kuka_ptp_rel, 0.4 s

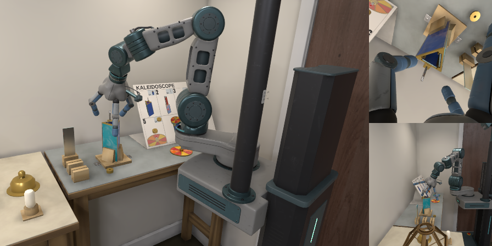R joints -27 -23 -12 132 31 40 -43, 509 212 203, 46 -7 -89, 34 94 10, 75, tips 0 -47 158, 124 0 138, 0 47 158, -124 0 138. Torso joints 547. Base. Camera -386 740 518, 65 -69 -32, -71 -70 7

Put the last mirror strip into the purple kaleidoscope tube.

PTP_REL {A1 -2.40, A2 6.98, A3 6.76, A4 -9.45, A5 -5.18, A6 5.73, A7 30.29}
GRIP(74.6)
